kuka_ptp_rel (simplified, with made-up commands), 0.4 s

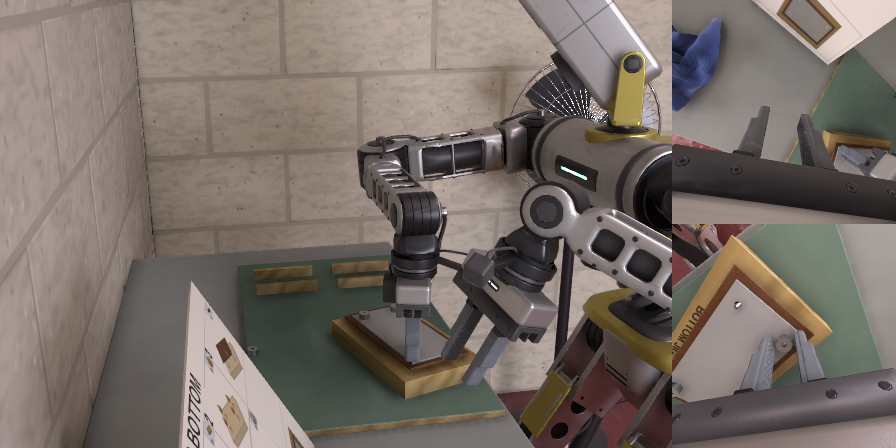R joints 85 7 -89 93 -96 90 -72, 384 49 65, 0 0 -100, 36 93 0, 25. L joints 44 73 -27 128 -99 89 63, 404 281 165, 39 -17 -90, 23 -93 28, 33. Torso joints 349. Base. Camera 718 1004 585, -21 -93 -31, -97 23 -2

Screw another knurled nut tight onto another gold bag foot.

R: PTP_REL {A1 1.06, A2 0.15, A3 -1.15, A4 0.04, A5 1.06, A6 -1.30, A7 -47.73}
